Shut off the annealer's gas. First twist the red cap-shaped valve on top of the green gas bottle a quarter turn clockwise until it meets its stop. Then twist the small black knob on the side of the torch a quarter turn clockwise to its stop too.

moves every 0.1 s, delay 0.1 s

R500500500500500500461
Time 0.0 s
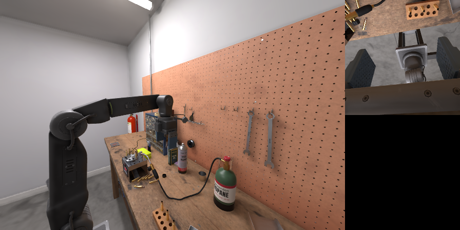C510 R492555376500600500559500419094

R507501500502498499500
R519502501504494497500
R532503502507491495500
R542504502509488494500
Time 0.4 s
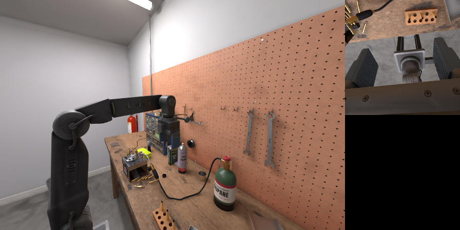C510 R498556377503600504563502423080

R547505501510486493500
R548505501510486493500
R548505502510486493500
R548506502510486493500
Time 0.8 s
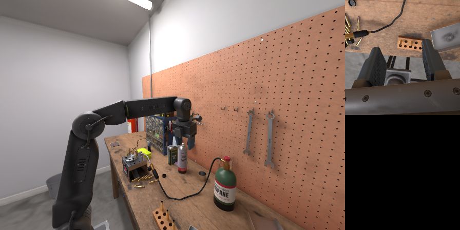C510 R518558377509598520578505437055

R547507502510486493500
R546507502511486493500
R546508502511486492500
R546509502510486492500
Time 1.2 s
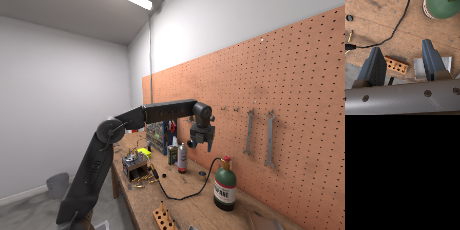C510 R538561378513592537590506456055

R546510502510486493500
R545512502510486493500
R540512502510487494500
R534511501508489494500
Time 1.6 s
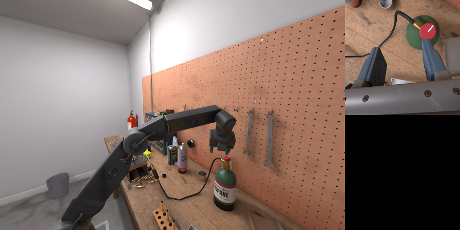C510 R557565379512584553597501476055

R525508501506492495500
R516506501504495497500
R509503500
R503501500501499500500
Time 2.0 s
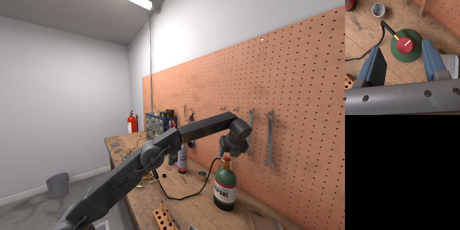C510 R567569380511579561599497487055

hold
R500500500
hold
hold
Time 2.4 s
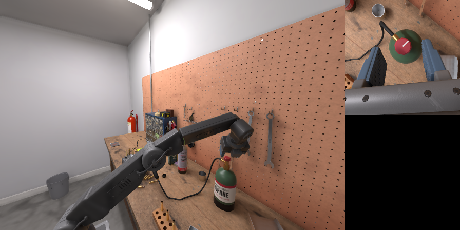C510 R567569380510578561599497487055

R501505504
R501512509500501501500
R501516511499501502500
R501514510499500502483
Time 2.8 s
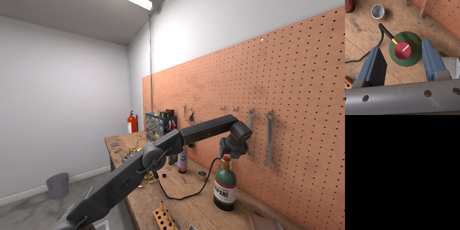C510 R567572382510578561599498486055

R502512509
R501509507500500501460
R500505504500500501460
R500501501500500500460
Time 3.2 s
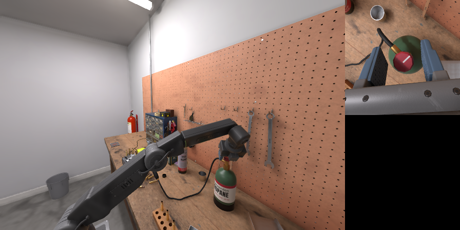C510 R568577385508579561599500486047

R500500500500500500460
R500500500500500500466
hold
hold
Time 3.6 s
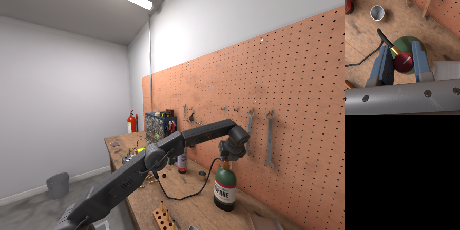C510 R568577386508579561599500486029

R500503500
R500509500
R501511500500505500500
R502511500499513501500
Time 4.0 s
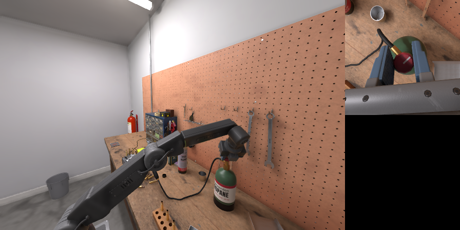C510 R568577386509579561599499486029

R502511499499522501500
R503511499499528501500
R503511498499531502500
R503511498499533502500
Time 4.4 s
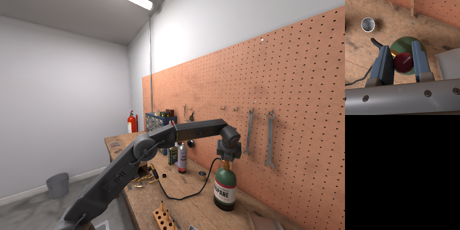C510 R569577385529579555589499454029

R503511498499533502500
R503511497500533502500
R502511497500533502500
R502511497500533502500
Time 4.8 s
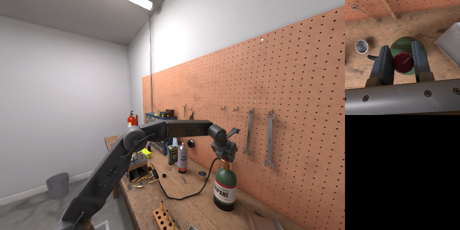C510 R570577384551578536558500418029

R501511497499533502500
R501511496500533502500
R500511496500533502500
R500511496500533502500
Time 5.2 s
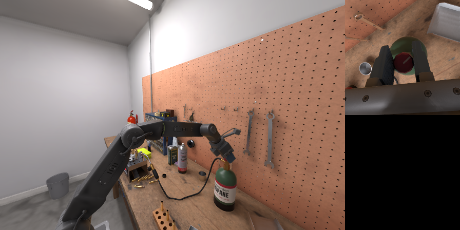C510 R571577383561578509514500401029

R500511497500532502500
R499511497500529502500
R499511498500523501500
R499510499500518501500
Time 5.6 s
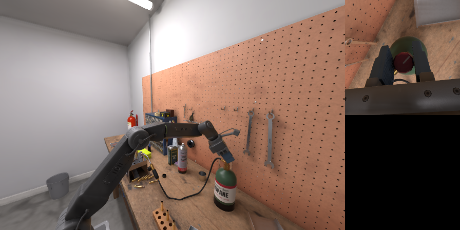C510 R570577381559579483472500404029

R500508499500511502500
R501504499
R501502499500502501500
hold
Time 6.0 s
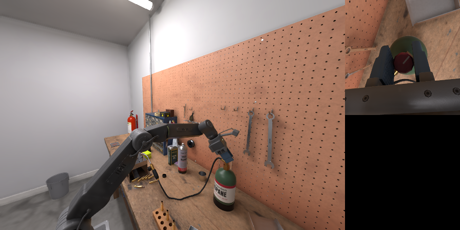C510 R570577381556579476460500408029

hold
R501501499500500500521
hold
R500500499
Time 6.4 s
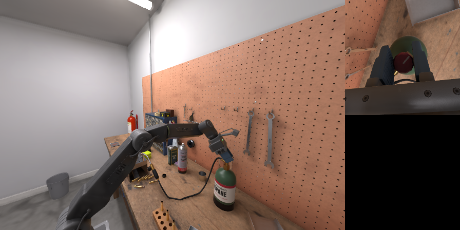C510 R570577381556579475460500408029

hold
R500499500
R499496501
R496486502
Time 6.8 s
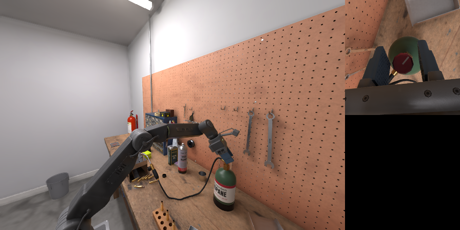C510 R570577381556579475460500409048

R490476504500499501500
R477477507498496502500
R464484510496492502500
R451492512494488503500
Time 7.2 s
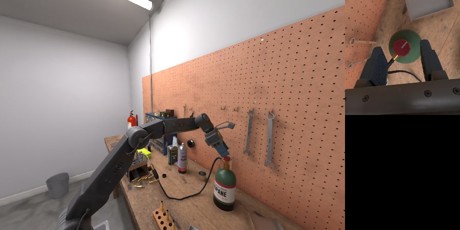C510 R563569383556580476463498407050

R440497514494485504500
R435501514493484505500
R434505514493484505500
R435508514493484505500
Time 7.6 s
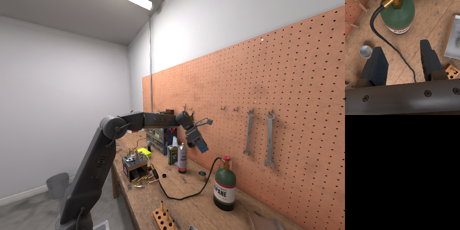C510 R538568389556581481485487402050

R435510514493484505500
R435513514493484506500
R436515514493484506500
R437517514493484505500
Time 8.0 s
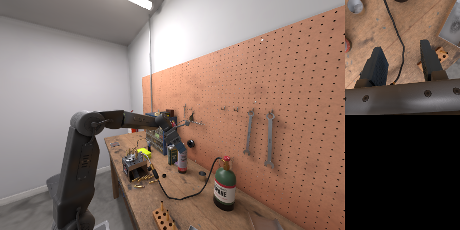C510 R510572395554583485510476403050

R437519514493484505500
R437522514493484506500
R439526514492484506500
R441531513492484505500
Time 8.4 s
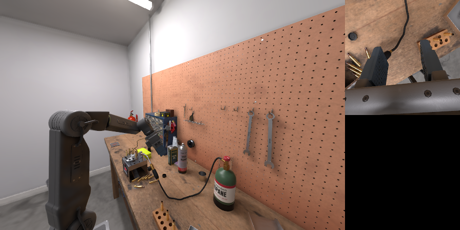C510 R483581400552585489534468412050

R445535512493485505500
R457536509494487505500
R470535507495489504500
R483528505497492503500
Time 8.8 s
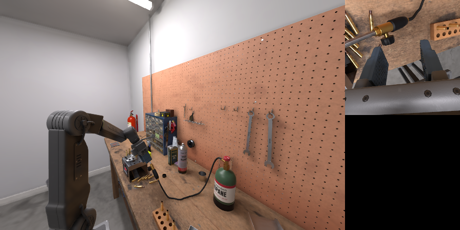C510 R463595404549587491553462424050

R492520503498495502500
R497510501499497502500
R499503500500499501500
R500500500
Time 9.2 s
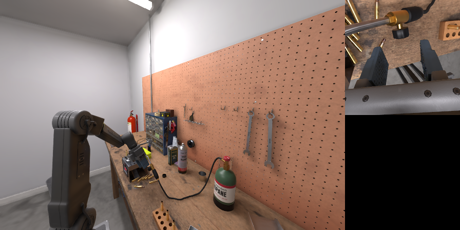C510 R459602405547588492560462429050

hold
R501501500
R505508499
R509515499
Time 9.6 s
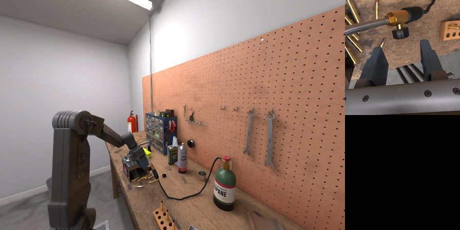C510 R459603405547588492559462429050

R509517499
R508515499500500500484
R506511499
R505508499500500500460
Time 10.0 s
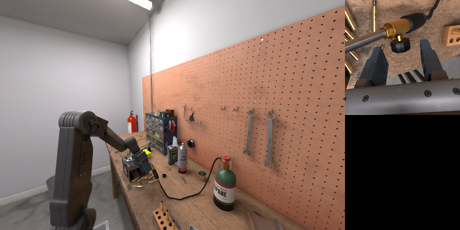C510 R463610405547588492559462429050

R502504500500500500460
R500501500500500500460
R500499500500500500467
hold
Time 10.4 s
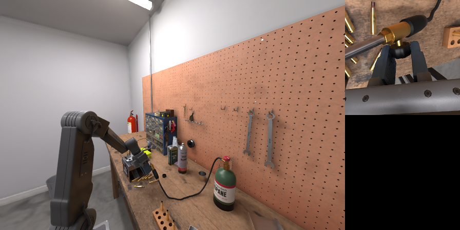C510 R464611405547588492559462429024

hold
R500500500502500501500
R499500501507500506500
R498500502514500512500
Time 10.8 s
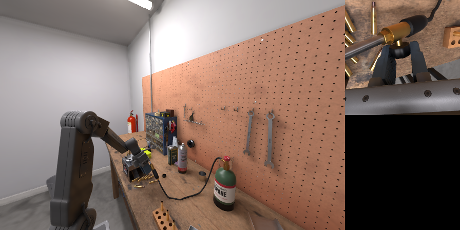C510 R464611405546589493560464428024

R498501503520500516500
R497501503523500519500
R497500503523500519500
R497500503521500518500
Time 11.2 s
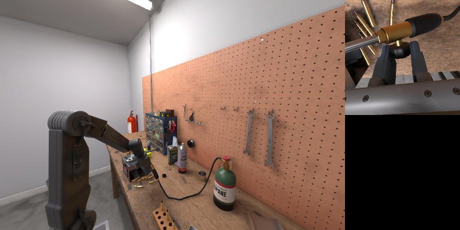C510 R463611406522595521564502423024

R498500502519500516500
R498500502517500514500
R498500502515500513500
R498500501514500512500
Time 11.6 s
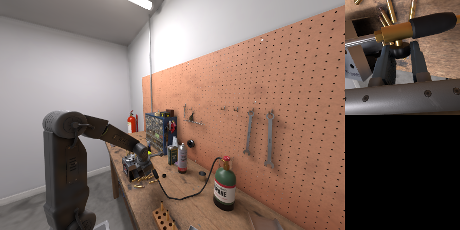C510 R462611407501588547560537429024

R498500501515500514500
R497499501517500516500
R497499502520500518500
R497498502522500520500
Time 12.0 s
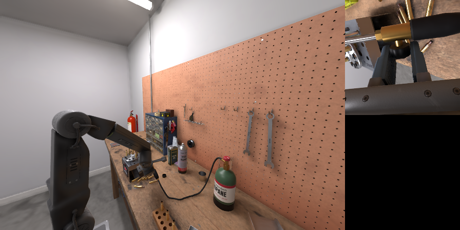C510 R462610407484573567549565442024

R497498502524500521500
R497497502523500521500
R498497502519500517500
R498498501513499512500
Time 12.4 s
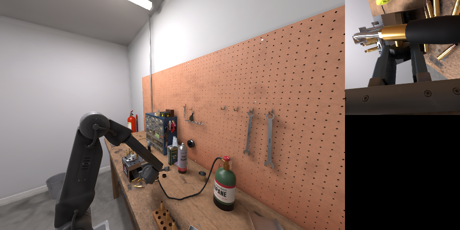C510 R461609408469539586527591468024

R499499501507500506500
R499499501
hold
hold
